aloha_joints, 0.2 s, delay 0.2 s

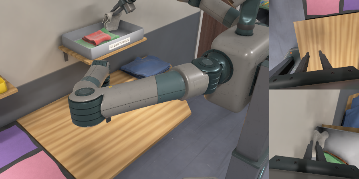R joints 103 20 -93 72 -121 66 -30, 909 -106 490, 77 0 -64, -64 0 -77, 13. L joints 95 73 -106 125 85 -80 -37, 459 397 213, 0 0 -100, 100 0 0, 43. Torso joints 812. Base. Camera -295 1004 1015, 56 -61 -56, -73 -68 0
[1.665, 1.271, -1.847, 2.188, 1.481, -1.400, -0.653, 0.33, 1.800, 0.343, -1.618, 1.250, -2.104, 1.149, -0.532, 0.10, 0.812, 0.000, 0.000, 0.000]

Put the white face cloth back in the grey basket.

[1.665, 1.271, -1.847, 2.187, 1.481, -1.400, -0.653, 0.33, 1.792, 0.389, -1.627, 1.384, -2.134, 1.188, -0.447, 0.08, 0.812, 0.000, 0.000, 0.000]
